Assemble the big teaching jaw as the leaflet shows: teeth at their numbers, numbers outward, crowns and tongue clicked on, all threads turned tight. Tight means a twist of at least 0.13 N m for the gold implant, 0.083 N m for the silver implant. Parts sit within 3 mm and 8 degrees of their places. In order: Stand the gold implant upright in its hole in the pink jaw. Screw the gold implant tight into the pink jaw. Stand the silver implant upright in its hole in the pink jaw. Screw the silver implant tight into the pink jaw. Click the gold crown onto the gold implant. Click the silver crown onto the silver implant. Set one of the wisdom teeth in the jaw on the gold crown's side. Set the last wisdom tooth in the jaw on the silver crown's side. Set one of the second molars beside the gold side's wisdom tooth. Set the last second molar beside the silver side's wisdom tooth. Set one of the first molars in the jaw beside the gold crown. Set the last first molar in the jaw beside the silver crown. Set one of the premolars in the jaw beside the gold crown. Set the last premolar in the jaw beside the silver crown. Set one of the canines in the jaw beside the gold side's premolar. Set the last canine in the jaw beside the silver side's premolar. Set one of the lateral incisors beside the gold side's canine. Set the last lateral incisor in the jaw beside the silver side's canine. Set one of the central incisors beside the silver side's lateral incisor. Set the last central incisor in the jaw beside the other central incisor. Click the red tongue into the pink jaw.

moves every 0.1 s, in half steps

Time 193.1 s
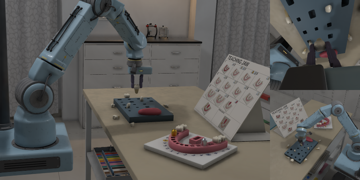C512 R501593674500600501598500519025e465498615

R537498392498520501500
R537500395500520500500
R537500395500520500500
R537500395500520500500
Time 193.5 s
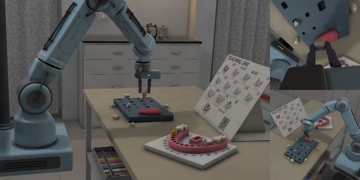C512 R510592650499600501600501504025e464494603

R539500394500520500500
R539498391499518498500
R537498392497518500500
R539500394498520501500
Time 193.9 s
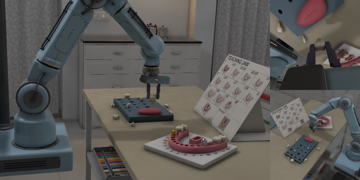C512 R518592627500600500599500489025e463492593

R537500395500520500500
R537500395500520500500
R537500392500520500500
R539502391500520500500
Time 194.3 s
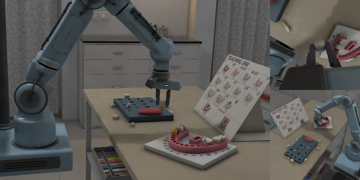C512 R527592604499600501597501474025e465492584

R535504397499518498500
R533512406499516498500
R530522417500516500500
R524530435500512500500
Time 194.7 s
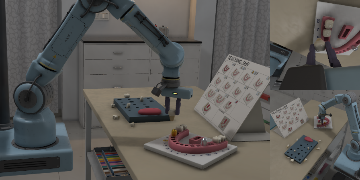C512 R534595583500600501592501462025e470495576

R516532457500508500500
R507526478
R502516490
R500508497
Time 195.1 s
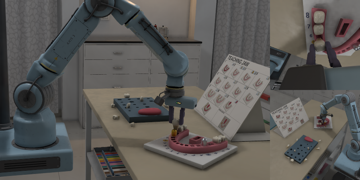C512 R537600577499600501591501458025e474498573

hold
hold
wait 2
R500502500
R502504499
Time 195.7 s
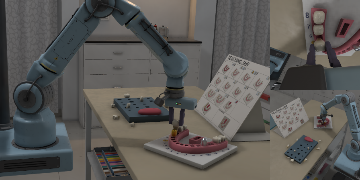C512 R537601577500600501591501458025e474498573

R503508500
R503510500501498502500
R500510500
R500510500
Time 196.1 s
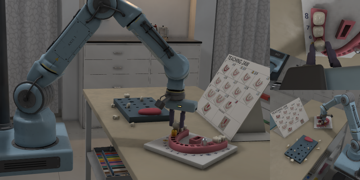C512 R537603577499600501591502459025e476499573

R500510500
R500510500
R500508500
R500508500
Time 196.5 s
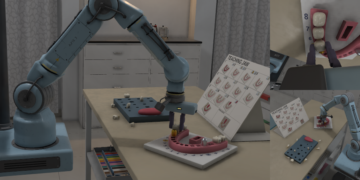C512 R537605577499600501591502459025e477500573

R500510500
R500510500
R500508500
R500508500
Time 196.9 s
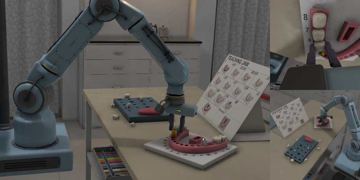C512 R537607577499600501591502459025e478501573

R500508500
hold
hold
hold
R498500501500500500510
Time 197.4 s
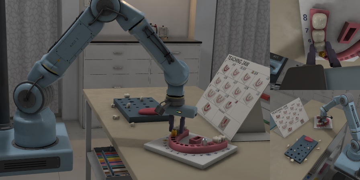C512 R537608577499600501591502459025e478501573

R497500500500500500507
hold
hold
hold
R498492501
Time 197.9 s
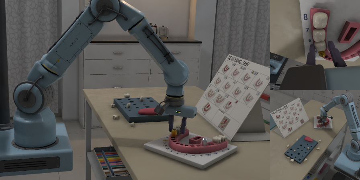C512 R537608577499600501591502459032e478501573

R498484504
R496476514500492500500
R492474531500484500500
R483474554499472498500
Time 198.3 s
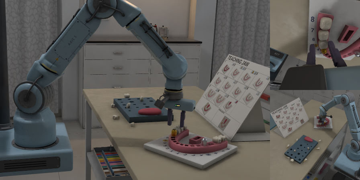C512 R535603582499600501594501467033e475499574

R477478575500462500500
R472486594500452500500
R467494604500446500500
R467496609502444499500
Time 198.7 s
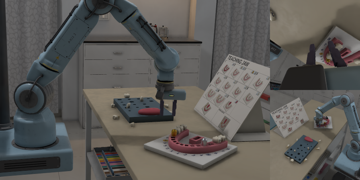C512 R529600603499600501600501504032e471496580

R467496609502444499500
R468496608500444500500
R465496611500444500500
R466496608500446500500
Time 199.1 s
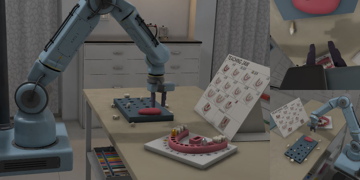C512 R521599626499600500589500545032e471495588

R465496611500444500500
R467496609500444500500
R467496607500444500500
R467496609502444499500
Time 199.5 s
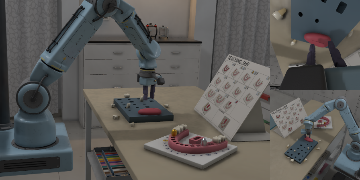C512 R513598650499600500562501578032e472498598

R467496609502444499500
R465496611500444500500
R467496612500444500500
R467496609501444502500
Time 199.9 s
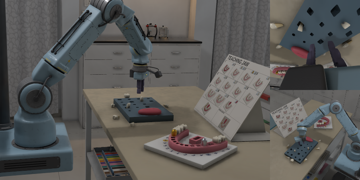C512 R506597674500600500524500597032e475503610

R466496608501444502500
R465498611500444500500
R467498607500446500500
R469500600500448500500
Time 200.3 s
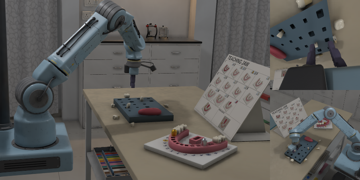C512 R498596698499600499481500598033e477512624

R472506587502454499500
R479514565502466499500
R486518546500478500500
R494518524500488500500
